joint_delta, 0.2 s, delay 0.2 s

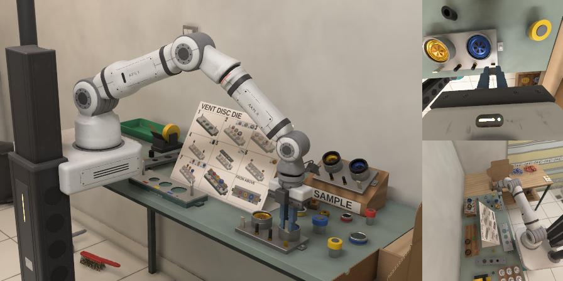R joints 75 60 71 1 50 -78, 234 -645 77, 1 1 -100, 4 -100 -1, 14. Torso joints 572. Base. Camera -839 -1476 740, 65 69 -30, 73 -68 2

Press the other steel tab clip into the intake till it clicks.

R500520494494486503486 B500500500
